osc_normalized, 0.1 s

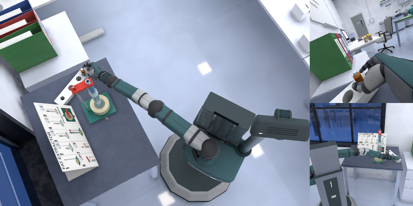R -46 -893 64, 46 -78 -42, -86 -51 0, 21, tips 15 22 124, 15 72 125, 6 43 75. Base. Camera 487 -43 1959, -28 -18 -94, -50 87 -1

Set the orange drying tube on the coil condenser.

[-0.002, -0.001, -0.005, 0.009, -0.002, -0.001, 0.57, 0.000, 0.000, 0.000, 0.000, 0.000, 0.000, 0.000, 0.000, 0.000, 0.000, 0.000, 0.000]
